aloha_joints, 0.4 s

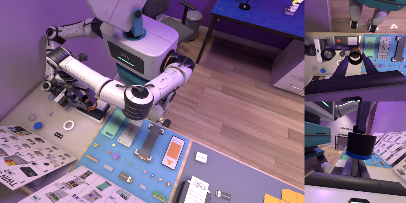R joints 60 63 -91 93 -8 66 -118, 379 -120 85, -15 99 -8, 99 15 0, 20. L joints 110 2 -88 89 -70 93 107, 370 -69 202, 0 0 -100, -32 95 0, 53. Torso joints 303. Base. Camera 496 387 826, -41 -27 -87, -58 81 2
[1.928, 0.029, -1.529, 1.545, -1.216, 1.625, 1.864, 0.41, 1.048, 1.092, -1.596, 1.614, -0.148, 1.145, -2.058, 0.15, 0.303, 0.000, 0.000, 0.000]

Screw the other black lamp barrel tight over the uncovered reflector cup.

[1.907, 0.028, -1.546, 1.562, -1.234, 1.602, 1.873, 0.34, 1.045, 1.092, -1.601, 1.614, -0.156, 1.133, -2.059, 0.11, 0.302, 0.000, 0.000, 0.000]
